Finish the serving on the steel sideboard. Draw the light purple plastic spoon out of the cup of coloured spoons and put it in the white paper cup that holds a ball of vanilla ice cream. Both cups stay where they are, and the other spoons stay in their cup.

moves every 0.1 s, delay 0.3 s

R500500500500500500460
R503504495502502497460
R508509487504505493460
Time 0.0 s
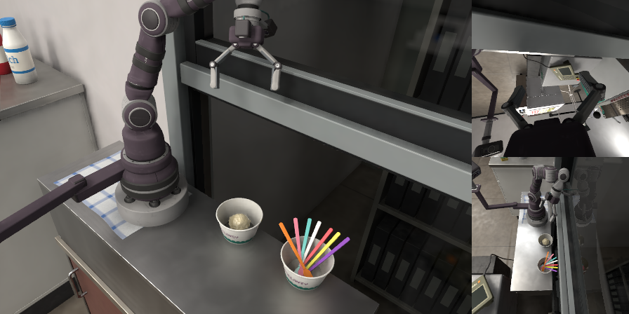C535 R505566396496589454596492475092e468543420

R516518477508509487460
R524528469511513481460
R530537465515517477460e521509491
R534542466518519476460e524512494
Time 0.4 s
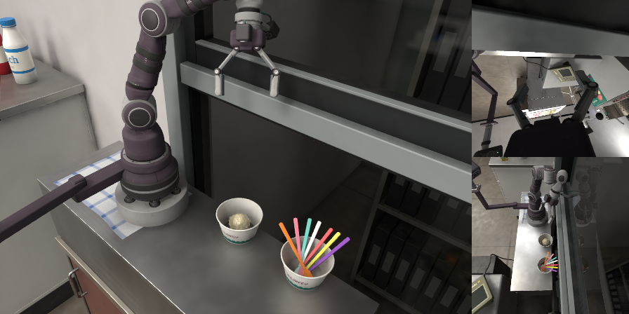C535 R507569393500590457595486470073e469543419

R536544468519520475460e523512493
R539545470519520475500e521514488
R540547472520520475500
R541549475521520477500
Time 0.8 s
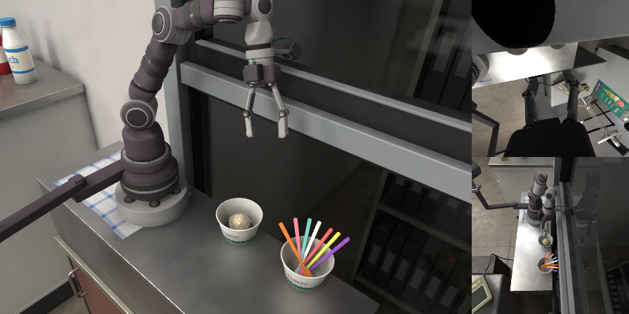C535 R519584381518595475579471446032e476546416

R541551478523520478500
R542552481524520479500
R542552485525519480500
R541551489526519481500
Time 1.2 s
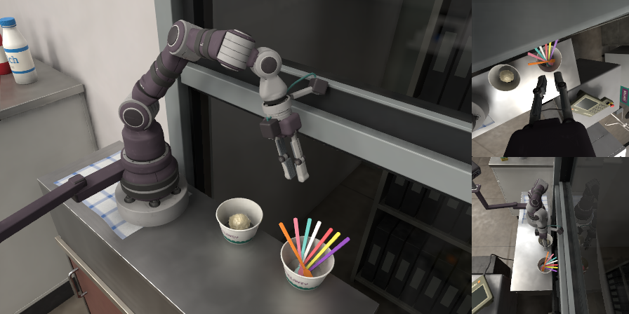C535 R532600373538592491556469424015e482552409

R536545493525516484500
R530537497521513487500
R521525499515509491500
R512514500
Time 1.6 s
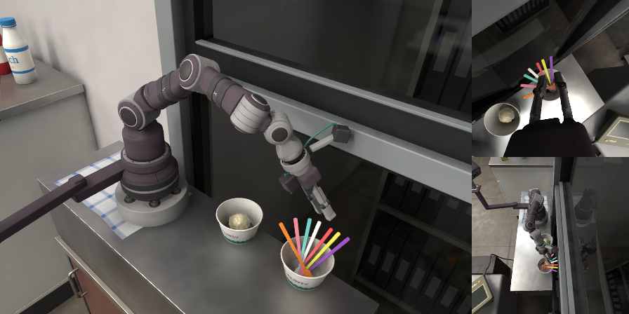C535 R544616370555583506535483408015e487564397

hold
hold
hold
R501501500
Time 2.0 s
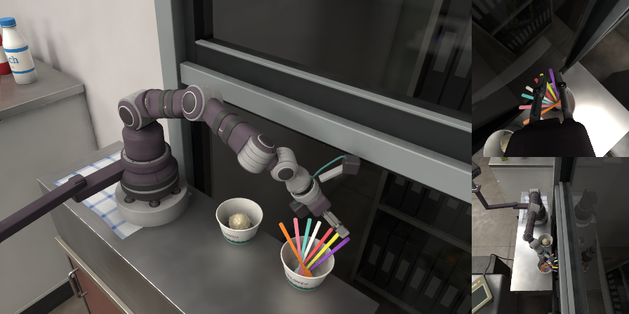C535 R548620370560579510529490405015e487571392

R505506501
R510512502
R513516502
R513517502500501499500
R512515502
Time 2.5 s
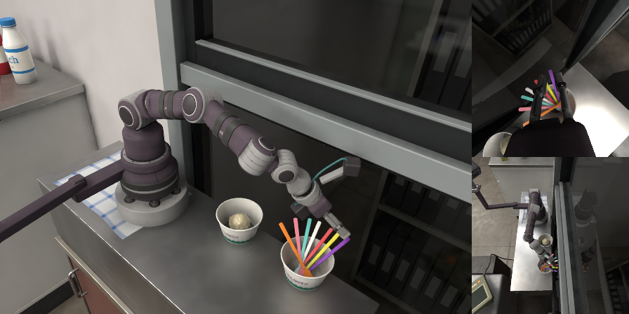C535 R549621370561579510529490405015e488573391

R510512502
R506508501500500500500
hold
hold
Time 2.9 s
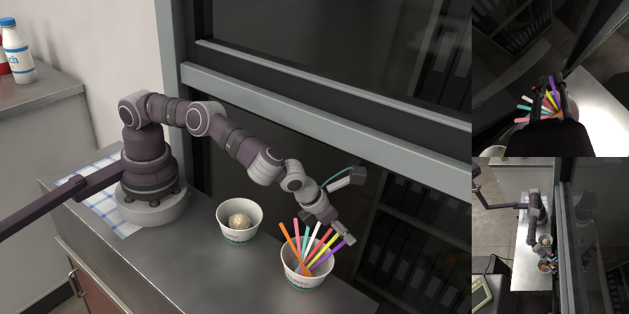C535 R553627370561579510528490405015e489579390

R501500500
hold
hold
hold
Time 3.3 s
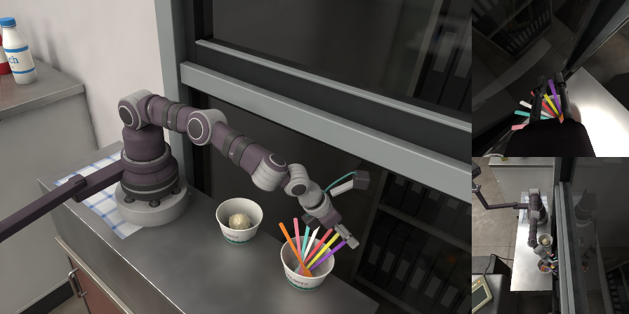C535 R554628371561579510528490405015e489581390

R500500500500500500485
hold
hold
hold
hold
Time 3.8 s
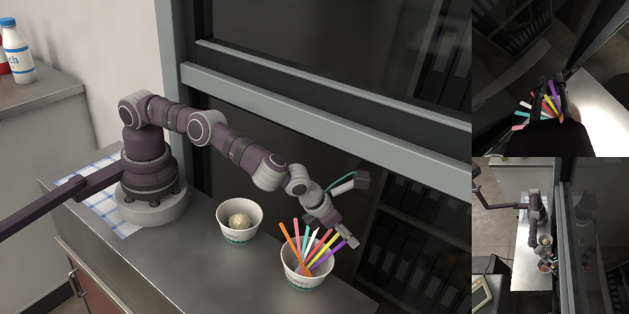C535 R554628371561579510528490405013e489581390

hold
R500499500
R501493500502500497500
R503486500503500493500
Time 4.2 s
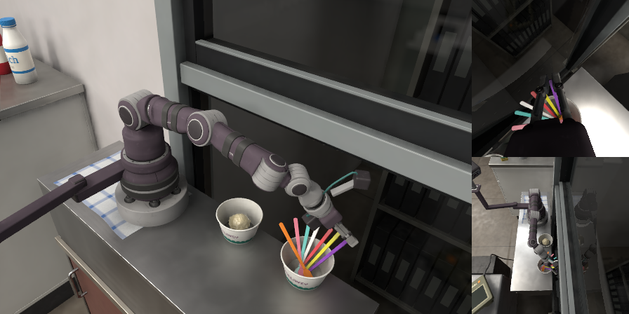C535 R554628371561579510528490405006e489581390

R504480499505500489500
R503476498505500486500
R503473498506500484500
R502471498507500483500
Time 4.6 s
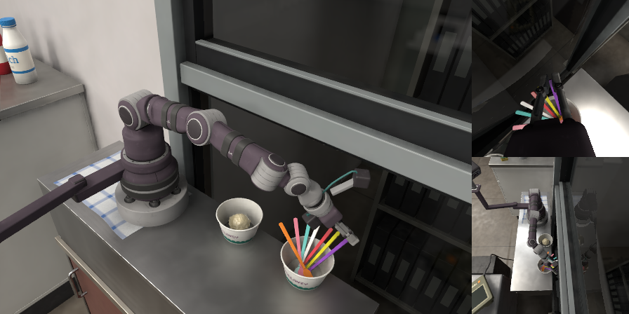C535 R555625371564576511528491404006e488579389

R499468498507501484500
R495468500506503487500
R487473502504509495500e496464518
R479479504502515502500e497455531
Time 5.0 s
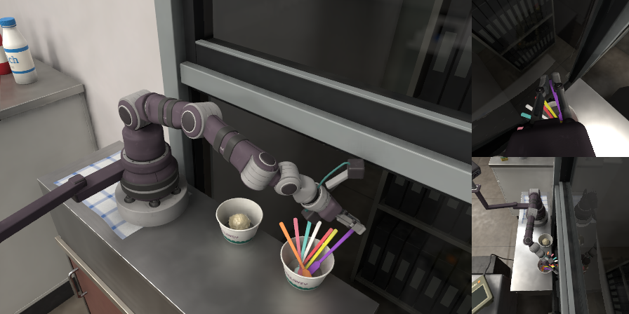C535 R556616370578561516526493404006e486575388

R473485504502521508500
R469492504502526513500
R466499503504530517500
R465505501506532520500
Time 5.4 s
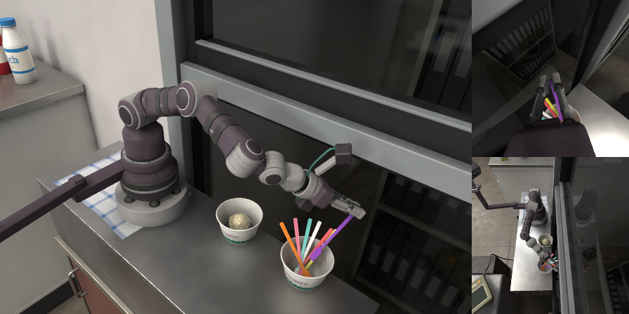C535 R551609371581558510515495401006e485562396

R463508498507533519500
R460509495509535516500
R455508494509536511500
R450505494508537505500
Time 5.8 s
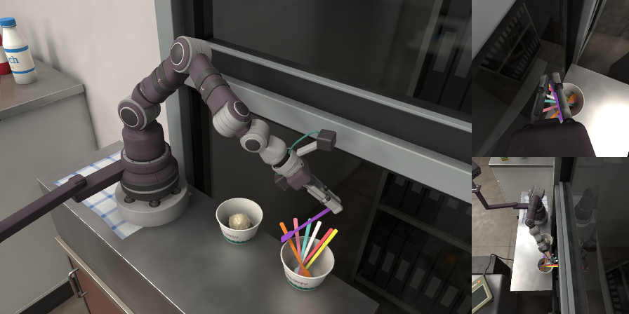C535 R540608371567573486480500402006e481552408

R448504495506536499500
R452504496504531496500
R462505498503524496500
R476504499502515497500
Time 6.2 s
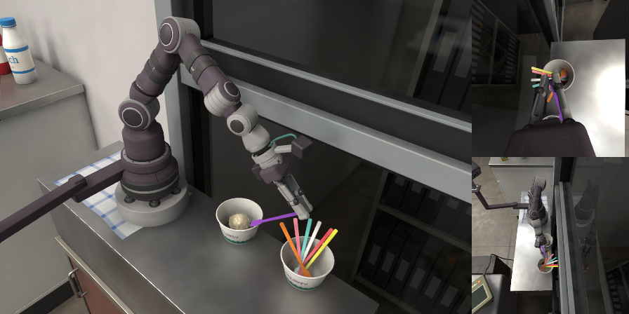C535 R525610370553579469443506418006e474546414

R488502499501508499500
hold
hold
hold
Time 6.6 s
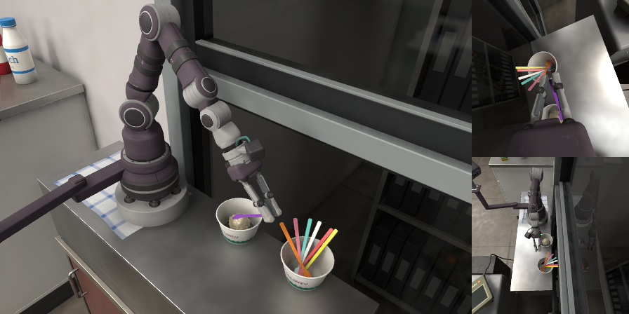C535 R515611370549578461428511432006e468543415

R499508502
R497517504
R494524506
R493526508
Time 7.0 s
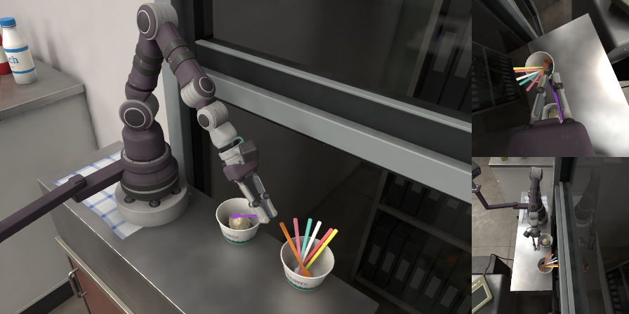C535 R515611369548578460427511433006e468543415

R493525510
R494522511
R495519511
R496515511
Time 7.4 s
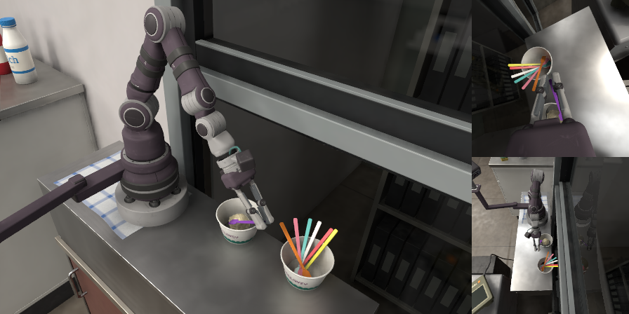C535 R513618371548578460427511433006e473545415

R497512510
R497510509
R498507506
R499504504
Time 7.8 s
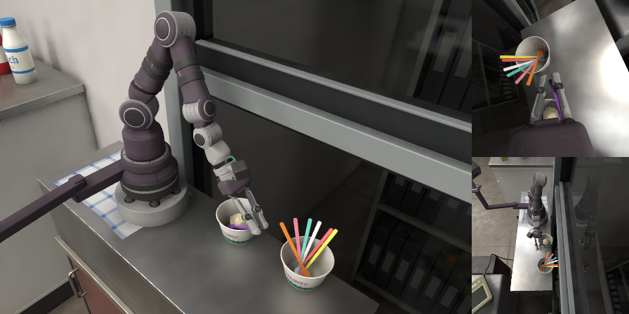C535 R511625375548578460427511433006e476547415

hold
hold
hold
R500500500500500500527
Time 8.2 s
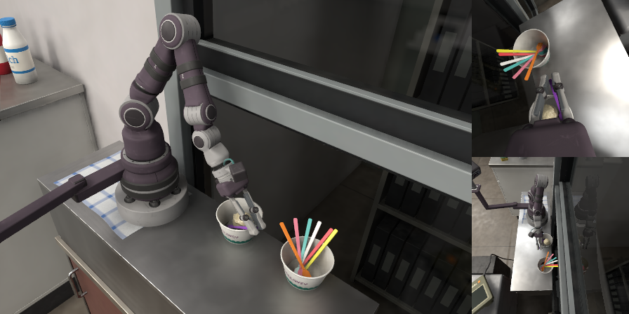C535 R511627377548578460427511432006e477547415

hold
hold
hold
hold
hold
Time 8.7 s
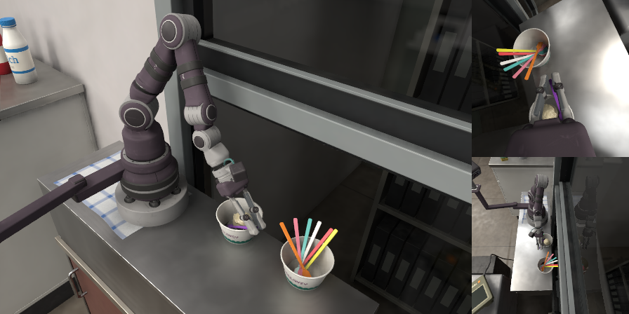C535 R511627377548578460427511432010e477547415

hold
hold
R500498500
R498492501
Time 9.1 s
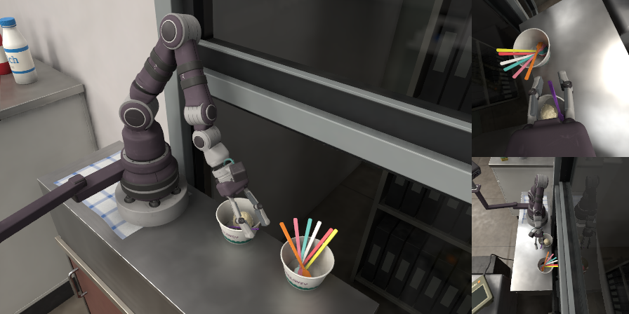C535 R511627377548578460427511432034e477547415

R497483502
R497470503
R497459503
R498452502
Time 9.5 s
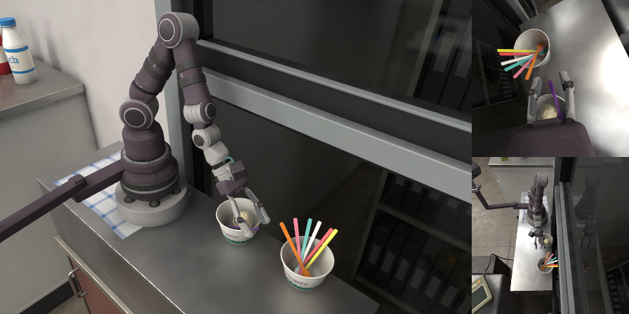C535 R511624377548578460427511433034e475546416

R499450501
R500456500
R501465500
R501478499
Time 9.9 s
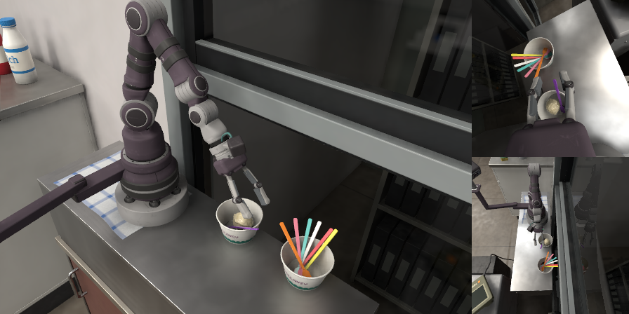C535 R510608378548578461427511432034e459541417

hold
hold
hold
hold
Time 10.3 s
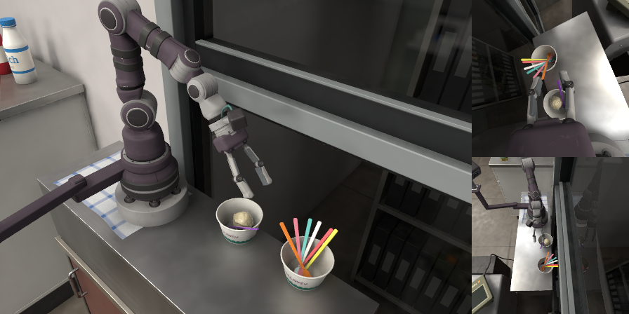C535 R510601378548578461427511432033e452541417

hold
hold
hold
hold
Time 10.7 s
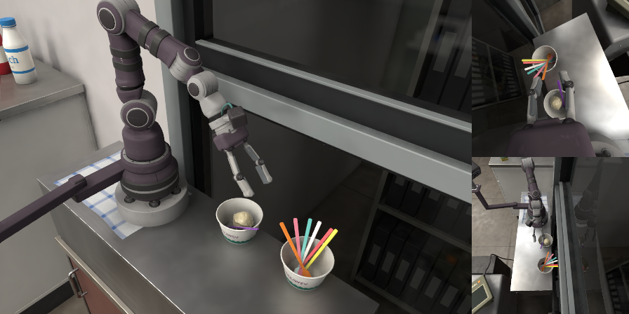C535 R510601378548578460427511432033e451541417

hold
hold
hold
hold
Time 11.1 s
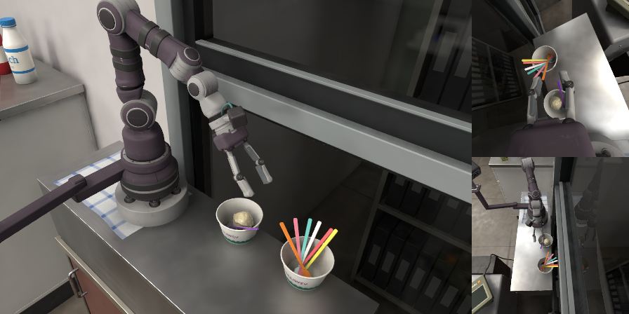C535 R510601378548578460427511432033e451541417

done
